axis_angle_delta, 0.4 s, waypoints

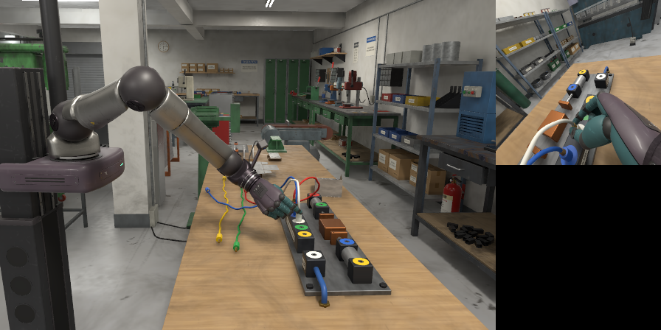R 695 -44 88, 77 24 -59, 24 -97 -8, 0, tips 17 36 124, 18 54 125, 7 45 64, -10 43 57, -22 42 51. Base. Camera 604 -1061 450, -5 97 -22, 100 5 1

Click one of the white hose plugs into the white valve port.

position: -0.3 0.4 -1.4; rotation: 0.19 0.61 -0.77 1.7; thumb: -0.1 1.1 -0.3; index: 0.1 -1.0 -0.3; ring: 0.0 0.0 0.0; little: 0.0 0.0 0.0
base: 0.0 0.0 0.0
